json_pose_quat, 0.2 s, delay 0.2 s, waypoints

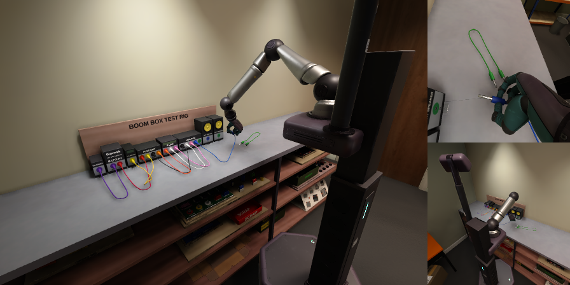R 571 67 85, 43 10 -90, -44 -84 -31, 1, tips 17 35 106, 21 57 108, 7 45 62, -11 44 55, -22 42 50. Base. Camera -317 828 515, 76 -53 -38, -58 -81 -3
{"arm": {"position": [0.571, 0.067, 0.085], "rotation": [0.108, -0.939, 0.258, -0.200], "gripper": 0.001, "thumb": [0.017, 0.035, 0.106], "index": [0.021, 0.057, 0.108], "middle": [0.007, 0.045, 0.062], "ring": [-0.011, 0.044, 0.055], "little": [-0.022, 0.042, 0.050]}, "base": [0.000, 0.000, 0.000]}

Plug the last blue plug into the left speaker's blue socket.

{"arm": {"position": [0.593, 0.124, 0.074], "rotation": [0.198, -0.957, 0.108, -0.184], "gripper": 0.000, "thumb": [0.020, 0.050, 0.098], "index": [0.022, 0.042, 0.099], "middle": [0.007, 0.046, 0.061], "ring": [-0.010, 0.042, 0.055]}, "base": [0.000, -0.001, 0.000]}
